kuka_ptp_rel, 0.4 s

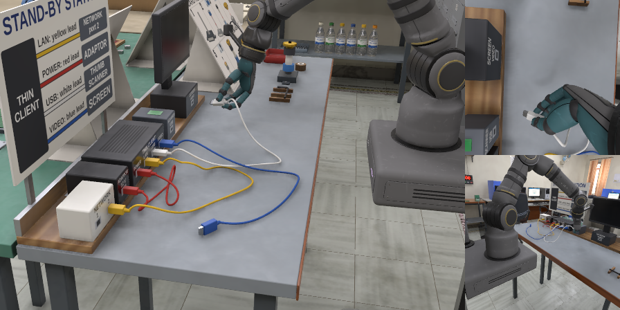R joints -22 26 -43 107 45 49 92, 524 -44 95, 63 54 -55, -38 -40 -83, 4, tips 13 30 104, 19 46 105, 3 47 105. Torso joints 516. Base. Camera 301 1201 552, 14 -89 -43, -99 -16 2

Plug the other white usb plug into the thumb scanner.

PTP_REL {A1 11.07, A2 4.98, A3 10.36, A4 -0.14, A5 18.40, A6 5.19, A7 -20.76}
GRIP(0.0)
